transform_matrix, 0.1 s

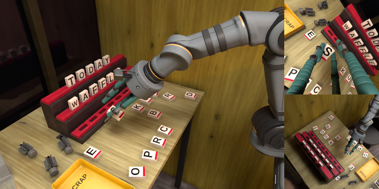R 687 204 152, 67 14 -73, 73 5 68, 43. Base. Camera 323 637 571, 41 -72 -55, -87 -50 0
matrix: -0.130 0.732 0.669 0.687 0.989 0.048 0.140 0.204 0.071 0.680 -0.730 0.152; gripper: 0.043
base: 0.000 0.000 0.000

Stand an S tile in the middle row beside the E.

matrix: -0.132 0.661 0.739 0.707 0.989 0.044 0.138 0.161 0.059 0.749 -0.660 0.174; gripper: 0.041
